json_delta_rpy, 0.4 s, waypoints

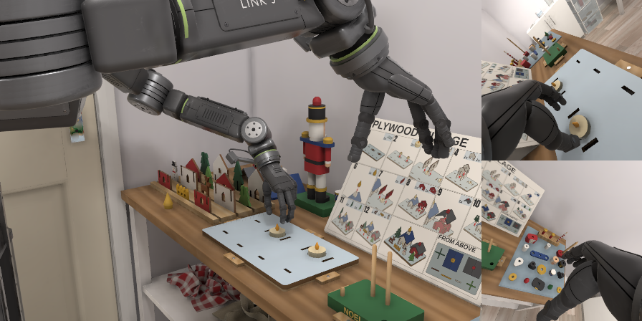R 500 -401 1117, 0 0 -100, 100 0 0, 81, tips 13 -10 103, 18 89 104, 3 90 105, -11 90 102, -24 88 86. L 508 154 825, 0 -2 -100, -34 94 -2, 50, tips 12 -8 105, 20 -71 106, 5 -70 106, -8 -34 56, -18 -33 50. Base. Camera 203 -954 1280, 19 94 -27, 98 -21 -4

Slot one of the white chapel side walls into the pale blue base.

{"right": {"position": {"x": -0.3, "y": 0.3, "z": 0.2}, "rotation": {"roll": 0.0, "pitch": -0.1, "yaw": 0.0}}, "left": {"position": {"x": -10.6, "y": 26.6, "z": 13.3}, "rotation": {"roll": 0.2, "pitch": 0.1, "yaw": 11.5}, "grip": 0.31, "thumb": {"thumb_x": 0.0, "thumb_y": -13.3, "thumb_z": 0.0}, "index": {"index_x": 0.0, "index_y": 14.0, "index_z": 0.0}, "middle": {"middle_x": 0.0, "middle_y": 13.6, "middle_z": 0.1}, "ring": {"ring_x": 0.0, "ring_y": -0.1, "ring_z": 0.1}, "little": {"little_x": 0.1, "little_y": -0.8, "little_z": -0.3}}}
